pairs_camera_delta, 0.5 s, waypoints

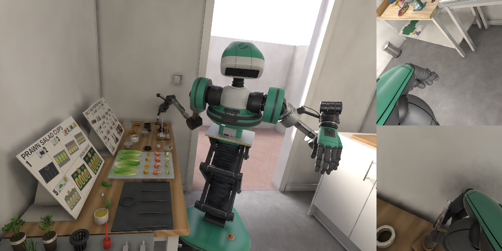R -264 -100 1763, -46 86 23, -18 -35 92, 0, tips 15 41 125, 16 58 125, 6 44 69, -10 40 61, -21 39 55. L 486 139 753, -10 94 33, 38 -27 88, 96, tips 15 12 123, 21 -106 124, 4 -106 125, -13 -107 122, -28 -104 102. Base. Camera 1397, 10 -94 -33

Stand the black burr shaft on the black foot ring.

R: position x=+25 y=-15 z=-81 rotation rx=-1.8 ry=+14.4 rz=+4.7 thumb thumb_x=+1 thumb_y=+7 thumb_z=-2 index index_x=+1 index_y=-7 index_z=-2 middle middle_x=+0 middle_y=+0 middle_z=-4 ring ring_x=+0 ring_y=+1 ring_z=-2 little little_x=+0 little_y=+1 little_z=-2 | L: position x=+0 y=+0 z=+0 | base forward=+0 left=+0 turn_left=+0.0
